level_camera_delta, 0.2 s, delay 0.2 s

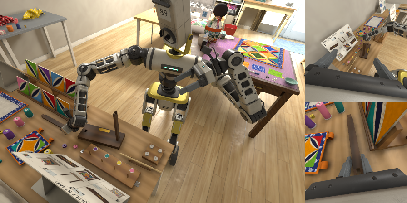R -459 841 616, -63 71 31, 44 0 90, 29. L 136 382 508, -84 53 -13, 1 25 97, 110. Base. Camera 1659, 6 69 73, 100 -8 0

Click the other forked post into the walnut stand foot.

R500494500500500500486
